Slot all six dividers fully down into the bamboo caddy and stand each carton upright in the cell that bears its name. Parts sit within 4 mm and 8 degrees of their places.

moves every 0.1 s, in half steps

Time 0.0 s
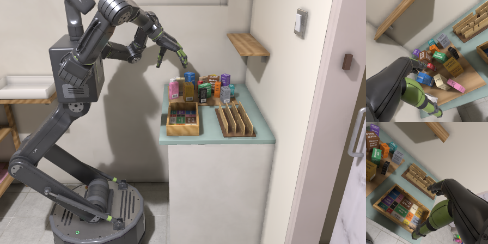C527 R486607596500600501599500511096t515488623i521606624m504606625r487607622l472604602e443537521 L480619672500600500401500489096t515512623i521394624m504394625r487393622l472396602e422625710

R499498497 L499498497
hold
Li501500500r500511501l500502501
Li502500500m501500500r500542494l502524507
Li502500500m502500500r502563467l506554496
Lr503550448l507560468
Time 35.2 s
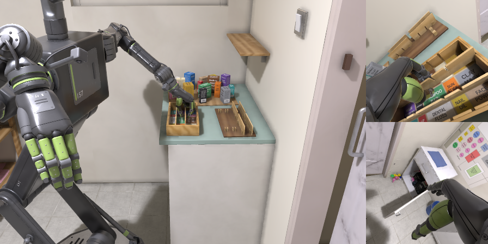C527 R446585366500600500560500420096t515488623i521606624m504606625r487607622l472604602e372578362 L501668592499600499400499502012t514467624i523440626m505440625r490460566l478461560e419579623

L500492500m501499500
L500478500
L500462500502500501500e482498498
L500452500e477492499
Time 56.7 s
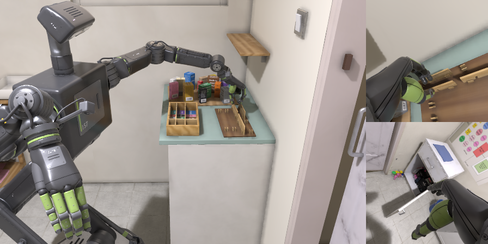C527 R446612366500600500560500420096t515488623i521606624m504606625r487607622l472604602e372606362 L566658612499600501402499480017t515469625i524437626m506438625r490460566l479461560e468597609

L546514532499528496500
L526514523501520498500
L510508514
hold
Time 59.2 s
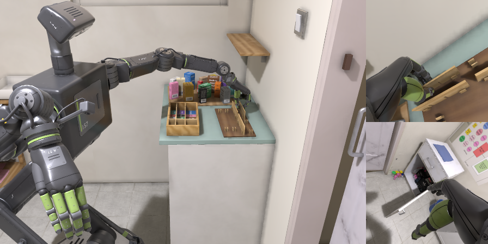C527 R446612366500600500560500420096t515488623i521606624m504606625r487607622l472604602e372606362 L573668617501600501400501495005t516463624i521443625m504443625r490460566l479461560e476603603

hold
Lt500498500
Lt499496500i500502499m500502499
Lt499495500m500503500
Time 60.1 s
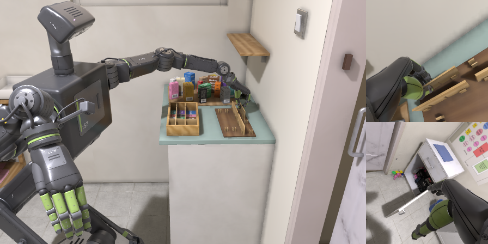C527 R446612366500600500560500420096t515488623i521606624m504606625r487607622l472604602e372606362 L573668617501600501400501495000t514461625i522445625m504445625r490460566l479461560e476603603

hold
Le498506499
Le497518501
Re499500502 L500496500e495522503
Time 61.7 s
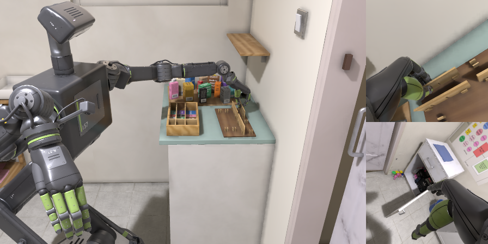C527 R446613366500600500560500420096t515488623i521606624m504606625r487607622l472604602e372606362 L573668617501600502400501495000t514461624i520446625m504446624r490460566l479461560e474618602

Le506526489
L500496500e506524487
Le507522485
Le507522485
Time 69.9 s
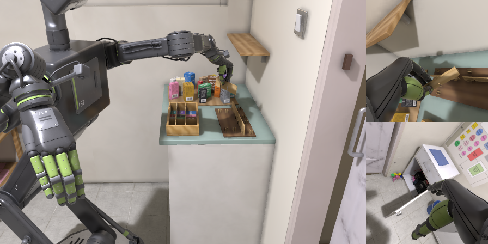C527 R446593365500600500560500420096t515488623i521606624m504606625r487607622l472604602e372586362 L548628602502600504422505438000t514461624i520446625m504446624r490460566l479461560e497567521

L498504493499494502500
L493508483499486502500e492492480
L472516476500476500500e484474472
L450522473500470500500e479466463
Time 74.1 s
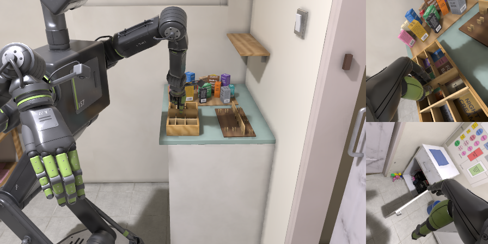C527 R446593365500600500560500420096t515488623i521606624m504606625r487607622l472604602e372586362 L498659587501600504499504400000t514461624i520446625m504446624r490460566l479461560e491549522

L495534503500500494500e516534501
L496530501e513536494
L497522503e508528494
L499512504e504518493
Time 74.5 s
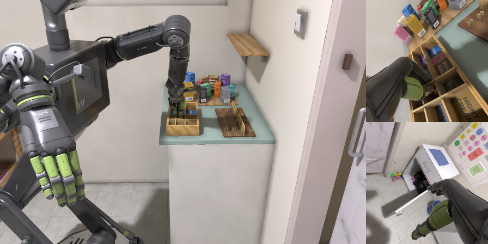C527 R446593365500600500560500420096t515488623i521606624m504606625r487607622l472604602e372586362 L497665587504600504499504400000t514462624i520446625m504446624r490460566l479461560e494556521

L499504504e503506499
Le501502503
hold
hold
Lt500499500i501499500m500500501
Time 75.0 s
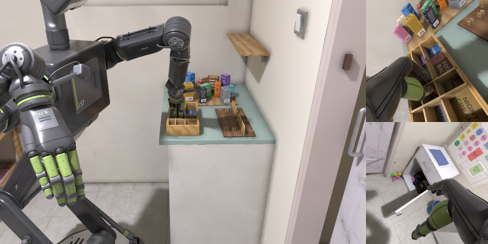C527 R446593365500600500560500420096t515488623i521606624m504606625r487607622l472604602e372586362 L498666587504600504499504400002t514463625i521446625m504446625r490460566l479461560e494557521

Li500499500
Lt500501500m500499500
L499496504t500502499i499497500m500497499
L499478502t500504499i499495500m499495499
L501460503498502499500t501506499i501494500m501494500
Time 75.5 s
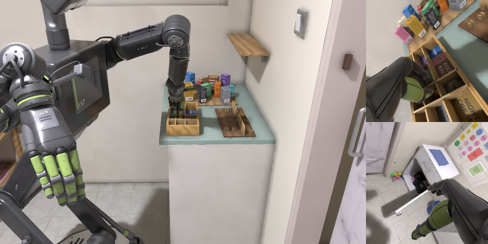C527 R447593366500600500560500420096t515488623i521606624m504606625r487607622l472604602e372586362 L498665588504600504499504400007t513465624i520443625m503443624r490460566l479461560e494556521

L518448510496512499500t501505500i502495500e481440525
L538448519494522500500t501502500i503497500m502497501e482434549
L554462527491528501500m502498501e485440571
L563476532489534503500e487452584
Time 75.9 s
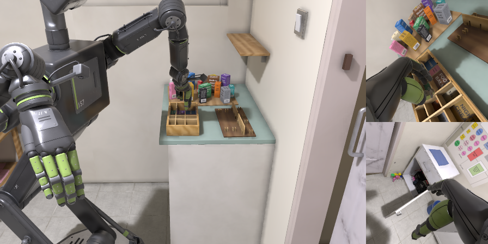C527 R446593365500600500560500420096t515488623i521606624m504606625r487607622l472604602e372586362 L506654591503600498482499402016t514469624i523438625m506438625r490460566l479461560e490543530

L567482533489536503500e485464588
L568480531491536503500e485472582
L566480530491536503500
L566480530491536503500
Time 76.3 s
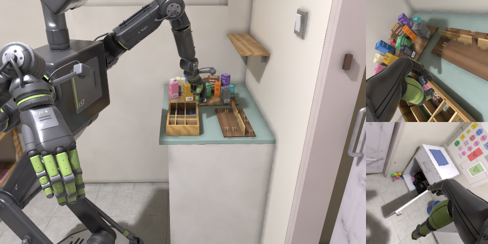C527 R446592366500600500560500420096t515488623i521606624m504606625r487607622l472604602e372586362 L521650598498600490457491410016t515469624i523438625m506438625r490460566l479461560e487537547

L566482530492536504500
L564484530494536504500
L562488529495538503500e499514546
L560492529497538501500e503520541
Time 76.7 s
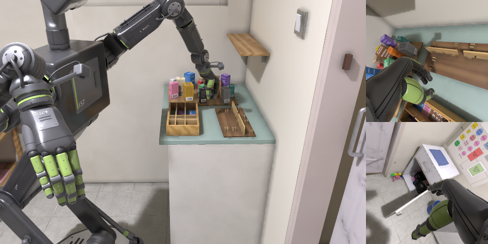C527 R446593366500600500560500420096t515488623i521606624m504606625r487607622l472604602e372586362 L534647604491599488435485426016t515469624i523438625m506438625r490460566l479461560e487538559

L555498525501538498500e502522543
L551502524503536497500
L547508522504536495500
L544512521504536493500e501530549
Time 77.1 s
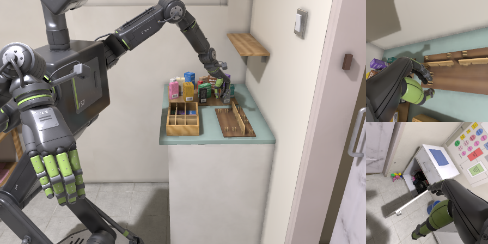C527 R447593366500600500560500420096t515488623i521606624m504606625r487607622l472604602e372586362 L544648608489599492419487443016t515469624i523438625m506438625r490460566l479461560e487543568

L542516520505536491500e509536528
L542516520506536489500e515542518
L542514518506536489500e513544517
L540514520504536489500e513548519
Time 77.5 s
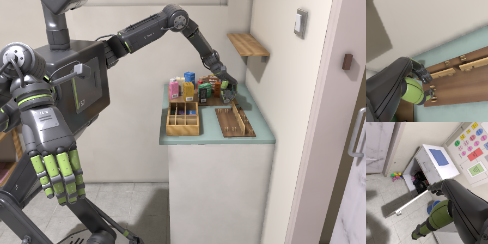C527 R447593366500600500560500420096t515488623i521606624m504606625r487607622l472604602e372586362 L554652612493600498406493466016t515469624i523438625m506438625r490460566l479461560e490552572

L539514522504536489500e512552521
L537514523504534489500e511556518
L530510517501526492500
L521506513500518494500
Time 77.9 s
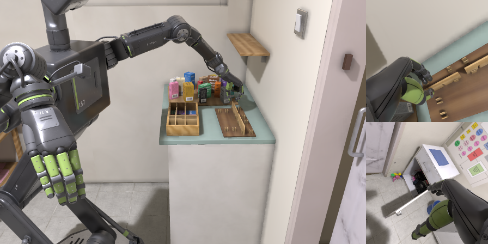C527 R447593366500600500560500420096t515488623i521606624m504606625r487607622l472604602e372586362 L563656616500600501400500492016t515469624i523438625m506438625r490460566l479461560e493564576

L511502506501510496500
hold
hold
L498496499
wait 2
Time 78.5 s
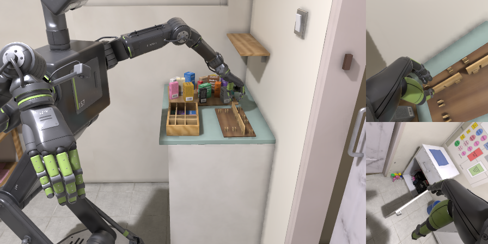C527 R447592366500600500560500420096t515488623i521606624m504606625r487607622l472604602e372586362 L564656617501600501400501495016t515469624i523438625m506438625r490460566l479461560e493566577

L498496499
L496496499
L496496499
hold
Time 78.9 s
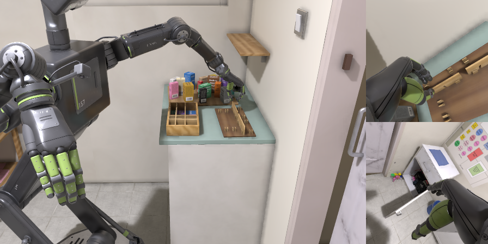C527 R447592366500600500560500420096t515488623i521606624m504606625r487607622l472604602e372586362 L564656616501600502400501495016t515469624i523438625m506438625r490460566l479461560e493566577

hold
hold
Le509506486
L497498501e520518467
L497498501e523526457
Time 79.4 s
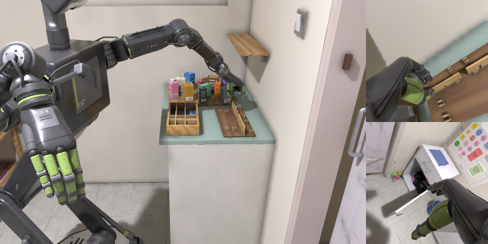C527 R447592366500600500560500420096t515488623i521606624m504606625r487607622l472604602e372586362 L564656617501600501400501495016t515469624i523438625m506438625r490460566l479461560e495567574

L497498501e522532455
Le522540455
L497498503e518548458
Le515552463
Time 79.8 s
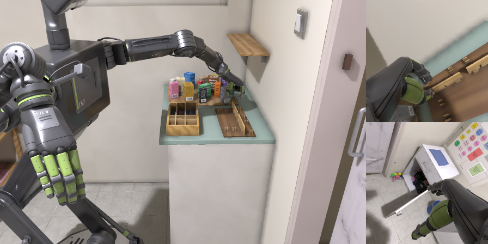C527 R447593366500600500560500420096t515488623i521606624m504606625r487607622l472604602e372586362 L564656617501600501400501495016t515469624i523438625m506438625r490460566l479461560e499576564

Re500498500 L497498503501498498500e512558464
Re499498502 L499496504e508562469
Le502564475
L499498502e496566480
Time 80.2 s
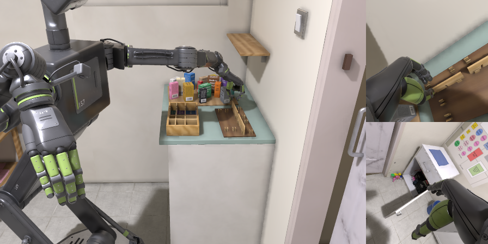C527 R447592366500600500560500420096t515488623i521606624m504606625r487607622l472604602e372586362 L564656616501600501400501494016t515469624i523438625m506438625r490460566l479461560e501589558

L497498503e493566489
L497496503e489566496
L499496504e484566503
Le480566508
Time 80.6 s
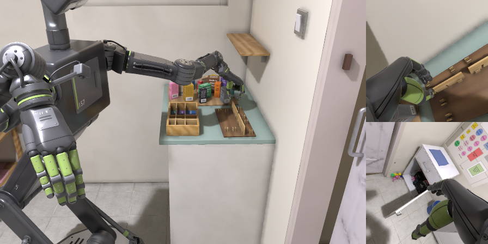C527 R447593366500600500560500420096t515488623i521606624m504606625r487607622l472604602e372586362 L564656616501600501400501495016t515469624i523438625m506438625r490460566l479461560e498603556

L497498503501500498500e478562514
L497496503e475558519
Le472554527
L499496502500500500500e468550532
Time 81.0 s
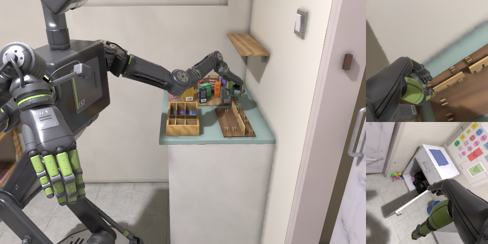C527 R447592366500600500560500420096t515488623i521606624m504606625r487607622l472604602e372586362 L564656616501600501400501494016t515469624i523438625m506438625r490460566l479461560e493615560

Le466546537
L499496502e465538541
Le464532545
Le472522533
